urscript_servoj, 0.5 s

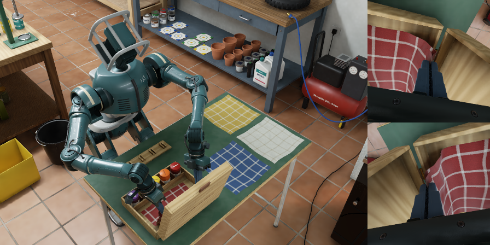R joints 85 42 -76 71 -95 77 -61, 631 -262 116, 32 20 -93, -95 6 -31, 2. L joints 103 -2 -111 51 -74 62 -37, 628 -56 117, 32 -19 -93, 95 6 31, 2. Torso joints 266. Base. Camera 1345 -798 1333, -56 51 -65, 68 74 0
servoj([1.4786, 0.7370, -1.3180, 1.2339, -1.6654, 1.3399, -1.0660]) # right
rq_move(250) # right
servoj([1.7937, -0.0402, -1.9308, 0.8861, -1.2928, 1.0794, -0.6378]) # left
rq_move(250) # left
set_torso([0.266])
set_base([0.000, 0.000, 0.0000])

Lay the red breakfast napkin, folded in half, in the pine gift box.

servoj([1.4319, 0.7497, -1.3235, 1.2626, -1.7345, 1.2162, -1.0370]) # right
rq_move(245) # right
servoj([1.7686, -0.0500, -1.9753, 0.8908, -1.3651, 0.9845, -0.5818]) # left
rq_move(253) # left
set_base([0.000, 0.000, 0.0002])
